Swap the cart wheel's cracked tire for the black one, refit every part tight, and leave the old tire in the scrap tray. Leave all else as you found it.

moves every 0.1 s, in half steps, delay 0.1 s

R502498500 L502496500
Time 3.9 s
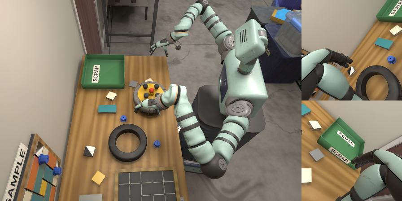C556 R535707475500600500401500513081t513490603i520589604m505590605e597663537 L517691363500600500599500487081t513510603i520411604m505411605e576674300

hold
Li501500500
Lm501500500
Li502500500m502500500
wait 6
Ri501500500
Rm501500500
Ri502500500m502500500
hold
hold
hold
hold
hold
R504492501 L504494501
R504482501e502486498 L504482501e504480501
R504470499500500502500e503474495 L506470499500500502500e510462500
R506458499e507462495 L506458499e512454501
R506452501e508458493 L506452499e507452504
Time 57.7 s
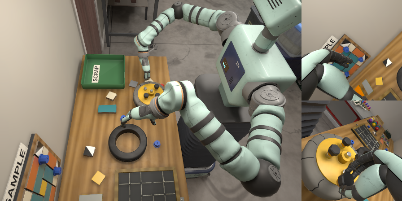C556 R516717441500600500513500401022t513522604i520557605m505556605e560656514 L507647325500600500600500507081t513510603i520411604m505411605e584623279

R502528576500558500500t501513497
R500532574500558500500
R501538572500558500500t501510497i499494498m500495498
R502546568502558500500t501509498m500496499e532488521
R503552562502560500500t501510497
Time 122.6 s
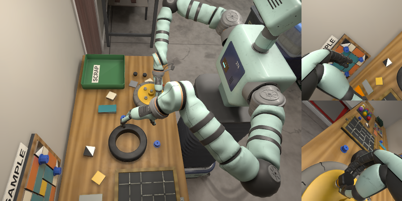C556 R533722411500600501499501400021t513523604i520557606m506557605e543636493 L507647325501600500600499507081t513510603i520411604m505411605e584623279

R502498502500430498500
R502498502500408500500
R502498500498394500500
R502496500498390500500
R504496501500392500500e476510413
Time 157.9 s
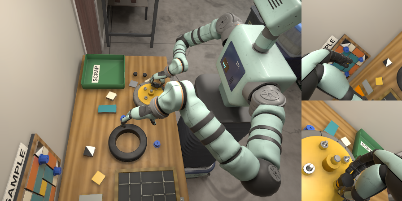C556 R533722427501600499404501529025t513520604i520559605m505558605e574699490 L507647325501600500600499507081t513510603i520411604m505411605e584623279

Ri500496500
R503498503502496500500t500503500i500498500m500497499
R502498502502460500500t500509498i499496499m500494498
R502498502500420500500t501514497i499494498m500492497
R501498504500398498500
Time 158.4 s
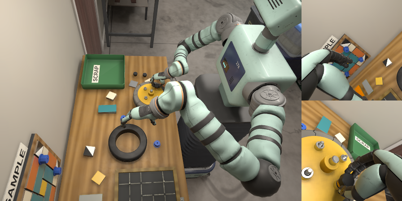C556 R533722426500600500403499526023t513522604i520557606m505557605e572697491 L507647325500600500600500507081t513510603i520411604m505411605e584623279

R502496502500390498500t500513497i499494499m500493498
R502496502498388500500i499494499
R502498502498388498500
R502498502498390498500
R502498500498394500500
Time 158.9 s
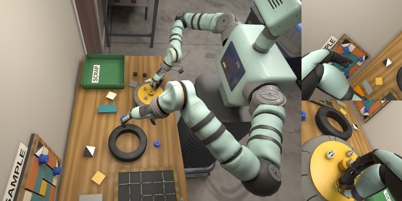C556 R533722427500600501427501432022t514522604i520557606m505557605e567670514 L507647325500600500600500507081t513510603i520411604m505411605e584623279

R500498502498396500500
R498496502498396500500
R498496500498394500500
R500496500498392500500
R500496498498390498500t497512497
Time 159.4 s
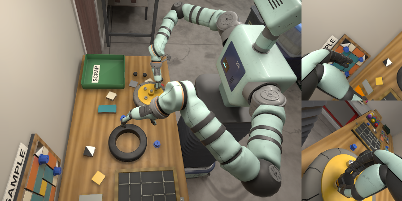C556 R532722427499600501518501402022t515523604i520557606m505556605e558656511 L507647325500600500600500507081t513510603i520411604m505411605e584623279

R500496498500388498500
R502496498500388500500
R503496497500388500500
R503496497500388500500
R503496497500390500500
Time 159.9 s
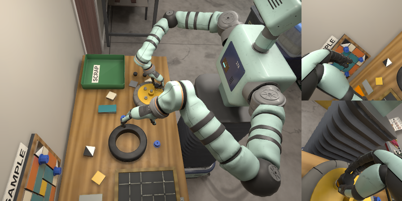C556 R532722427500600500594500466022t514523604i520557606m505557606e546658491 L507647325500600500600500507081t513510603i520411604m505411605e584623279

R503496497500390500500
R505496497500388500500i500493498
R504496499502418500500t499506499i500497499m500496499
R502496498502464500500t500500499i500501500m500501500
Rt500499500
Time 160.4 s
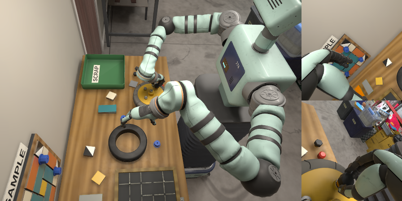C556 R532722426500600500582500557022t514522605i520557606m505557606e540656474 L507647325500600500600500507081t513510603i520411604m505411605e584623279

Rt500498500i499501500m500502500
R502496500500526500500t500498500i499502500m500502500
R502498500500572500500t500497500i499503500m500503500
R502498502498600500500t500497500i500504500m500503500
R501498504498608500500
